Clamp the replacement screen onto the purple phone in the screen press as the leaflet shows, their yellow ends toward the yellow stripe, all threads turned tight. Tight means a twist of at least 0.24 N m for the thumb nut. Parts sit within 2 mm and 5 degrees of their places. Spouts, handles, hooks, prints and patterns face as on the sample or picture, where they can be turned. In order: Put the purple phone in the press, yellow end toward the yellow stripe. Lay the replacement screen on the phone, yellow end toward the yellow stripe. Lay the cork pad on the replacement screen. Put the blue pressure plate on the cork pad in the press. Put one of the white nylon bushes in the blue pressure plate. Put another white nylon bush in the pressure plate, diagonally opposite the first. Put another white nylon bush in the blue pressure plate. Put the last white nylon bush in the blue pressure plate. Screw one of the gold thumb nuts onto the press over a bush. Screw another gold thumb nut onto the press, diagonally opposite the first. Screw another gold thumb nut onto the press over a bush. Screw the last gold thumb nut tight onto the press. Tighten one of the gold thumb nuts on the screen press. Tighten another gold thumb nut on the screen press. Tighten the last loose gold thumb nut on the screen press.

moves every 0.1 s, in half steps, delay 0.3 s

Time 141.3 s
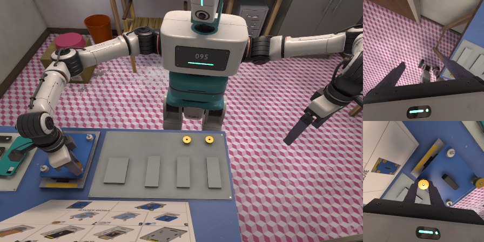C553 R410671321500600500456500590033e401612396 L603634339500600500413500450128e647584397

R498500499502610501500
R498500499500610500500e501494498
R498500499500608500500
R498500499502600501500
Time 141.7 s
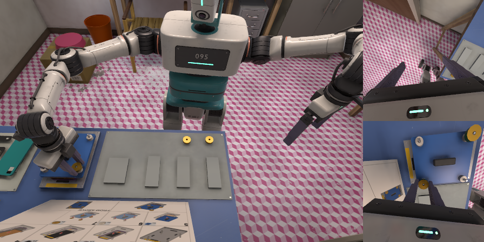C553 R410671321500600500534500594033e401612396 L603635339500600500413500450128e647584397

R498500499500564500500
R500500500500524500500
hold
hold
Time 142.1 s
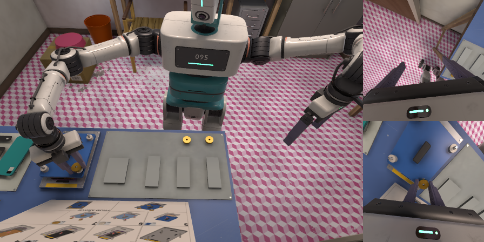C553 R410671321500600500586500551033e401611396 L603635339500600500413500450128e647584397

R500500500500500500510
R500500500500500500507
hold
hold
R500500500500492500500
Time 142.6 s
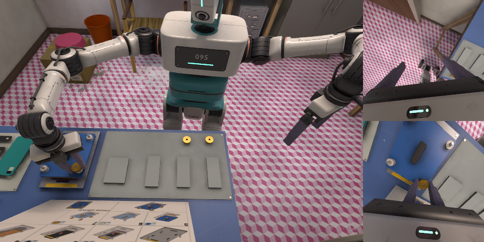C553 R410671321500600500591500541035e401611396 L603635339500600500413500450128e647584397

R500500500500454500500
R500500500500414500500
R500500500500396500500e500494500
R500500500500392500500
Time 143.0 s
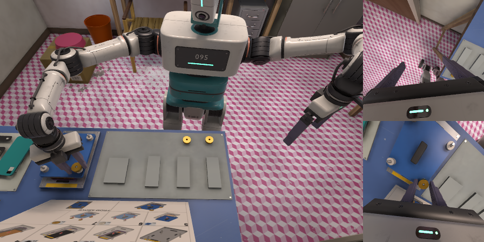C553 R410671321500600500590500543040e401611396 L603635339500600500413500450128e647584397

R500500500500392500500
R500502500500392500500
R498500499500390500500
R500500500502390501500e502496501
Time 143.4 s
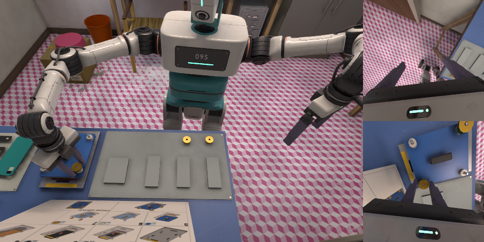C553 R410671321500600500530500595040e401611396 L603635339500600500413500451128e647584397

R502500501502392501500
R500498500500392500500
R500500500500392500500
R500500500500392500500
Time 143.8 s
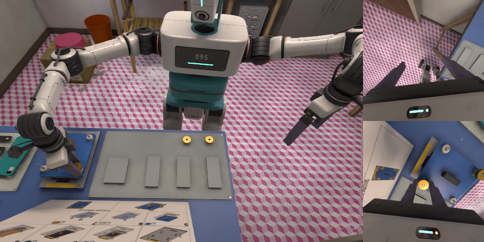C553 R410671321500600500451500587040e401612396 L603635339500600500413500450128e647584397

R500500500500392500500e500494500
R500500500500392500500
R500500500500392500500
R500500500500390500500
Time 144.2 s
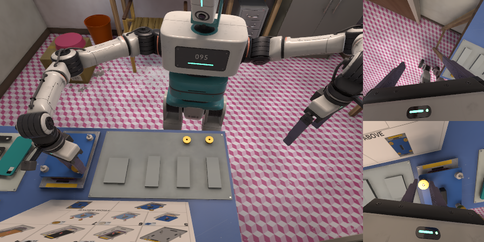C553 R410671321500600500403500525040e401612395 L603635339500600500413500450128e647584397

R500500500500390500500
R500500500500392500500e501494498
R500500500500392500500
R500500500500392500500
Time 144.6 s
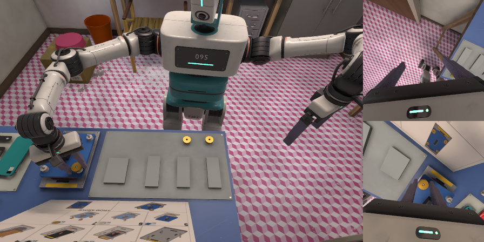C553 R410671321500600500416500446040e401612396 L603635339500600500413500451128e647584397

R500502500500392500500
R500500500500392500500
R500500500500392500500e500498500
R500500500500392500500
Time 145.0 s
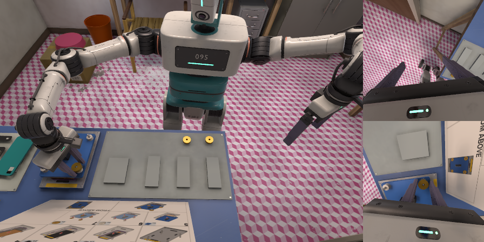C553 R410671321500600500471500404040e401612395 L603635339500600500413500450128e647584397

R500500500498390499500
R500500500500390500500e499498506
R498500499500392500500
R500498500500400500500
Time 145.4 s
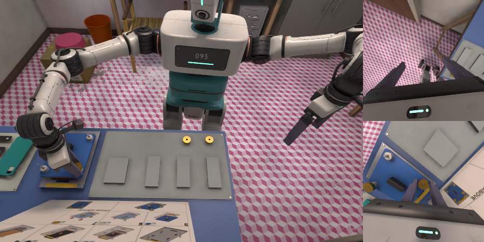C553 R410671321500600500558500419040e401612395 L603635339500600500413500451128e648583397

R500500500500436500500
R500500500
hold
R500500500500500500489
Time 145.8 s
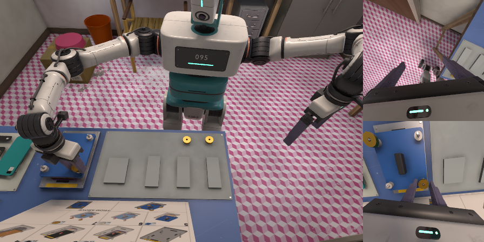C553 R410671321500600500598500480040e401612395 L603635339500600500413500450128e647584397

R500500500
hold
hold
R500500500500508500500
R500500500500546500493
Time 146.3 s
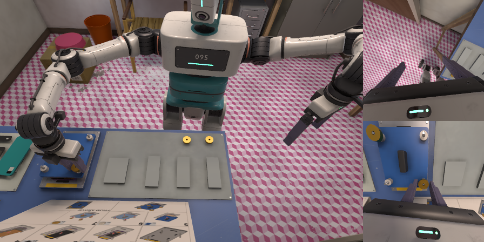C553 R410671321500600500599500485034e401612395 L603635339500600500413500450128e647584397

R500500500500586500500e500494500
R500500500500604500504
R500500500500608500500
R500500500500610500500
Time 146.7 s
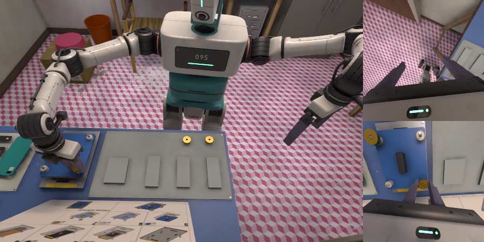C553 R410671321500600500596500471034e401612395 L603635339500600500413500450128e647584397

R500500500500610500500e499498502
R501500498499608502500
R501500498499608502500
R501500498500608500500
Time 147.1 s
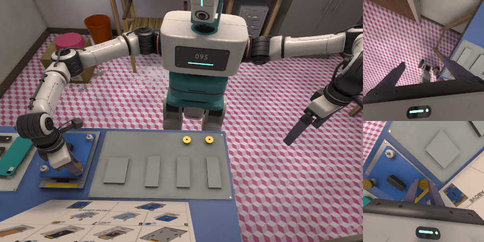C553 R410671321500600500546500411034e401612395 L603635339500600500413500451128e647584397

R501500498500608500500e501498498
R501500498500608500500
R501500498500610500500
R501500498500610500500e501494498
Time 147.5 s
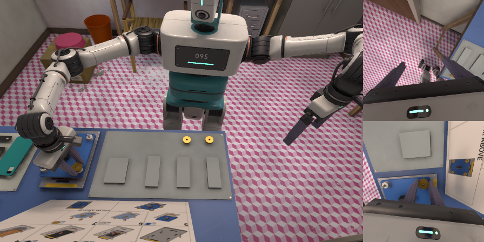C553 R410671322500600500467500406034e401612395 L603635339500600500413500451128e647584397

R501500498500608500500
R499500497500608500500
R499500497500608500500
R499500497500608500500
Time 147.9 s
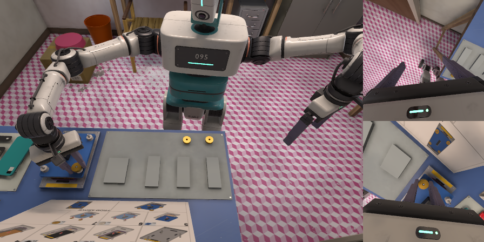C553 R410671322500600500409500460034e401612396 L603635339500600500413500450128e647584397

R499500497500610500500e501492498
R499500497500610500500
R499500497500608500500
R499500497502608501500
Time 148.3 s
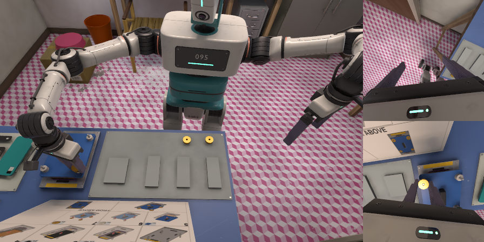C553 R410671322500600500408500538034e401612396 L603634339500600500413500450128e647584397

R499500497500610500500
R498500499500610500500e500496500
R498500499500608500500
R498500499500608500500
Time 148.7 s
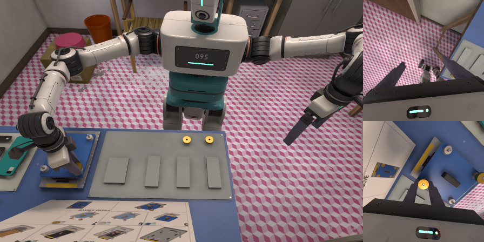C553 R410671321500600500464500593034e401612396 L603635339500600500413500451128e647584397

R498500499500608500500
R498500499500610500500e502494497
R498500499500602500500
R498500499500564500500
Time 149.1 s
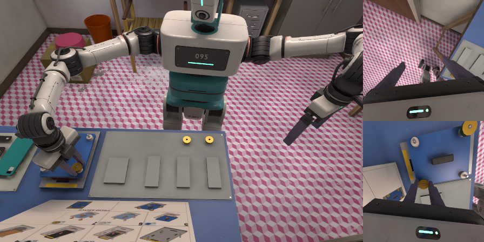C553 R410671321500600500544500590034e401612396 L603635339500600500413500450128e647584397

hold
hold
R500500500500500500500
hold
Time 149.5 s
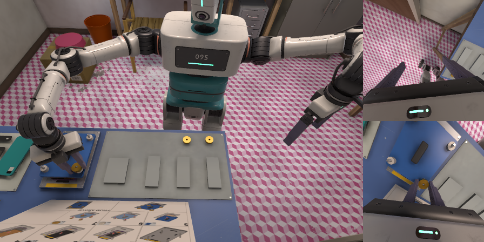C553 R410671321500600500590500543034e401611396 L603635339500600500413500450128e647584397

hold
R500500500500500500510
R500500500500500500506
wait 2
R500500500500492500500
R500500500500456500500
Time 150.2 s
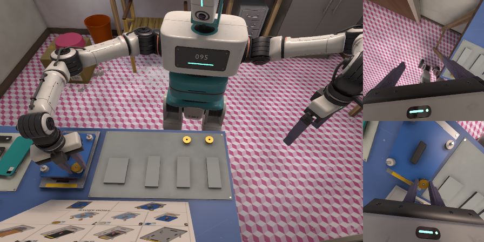C553 R410671321500600500591500541034e401611396 L603635339500600500413500450128e647584397

R500500500500416500500
R500500500500398500500
R500500500500396500500e500494500
R500500500500394500500
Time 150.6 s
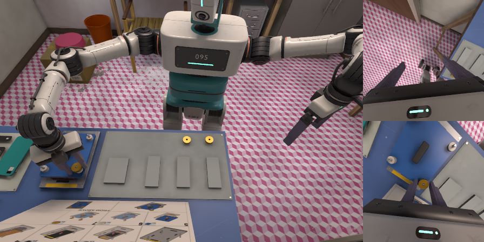C553 R410671321500600500585500553040e401611396 L603635339500600500413500450128e647584397

R500500500500394500500
R500502500502394501500
R500500500502396501500
R500500500500396500500
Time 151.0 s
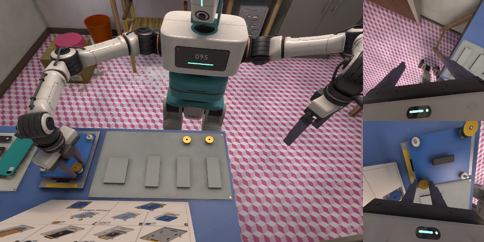C553 R410671321500600499523501597040e401611396 L603635339500600500413500451128e647584397

R500500500500394500500e500494500
R499500502500394500500
R500498500500396500500
R500500500500396500500
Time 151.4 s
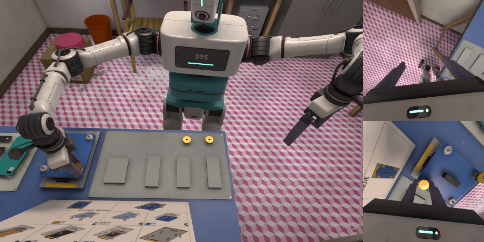C553 R410671321500600500447500585040e401612395 L603635339500600500413500450128e647584397

R500500500500394500500
R500500500500394500500e500494500
R500500500502394501500
R500500500500394500500
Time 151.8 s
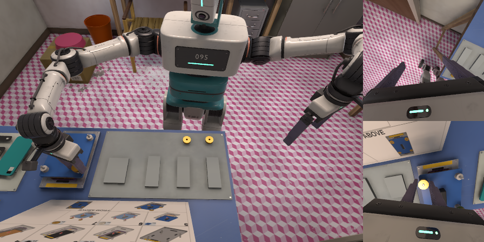C553 R410671321500600500403500523040e401612396 L603635339500600500413500450128e647584397

R500502500500402500500
R500500500500440500500
R500500500500478500500
hold
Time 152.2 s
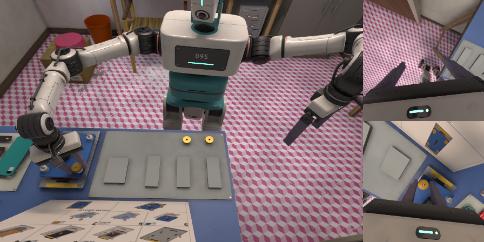C553 R410671321500600500416500446040e401612395 L603635339500600500413500451128e647584397

R500500500500500500489
hold
hold
hold
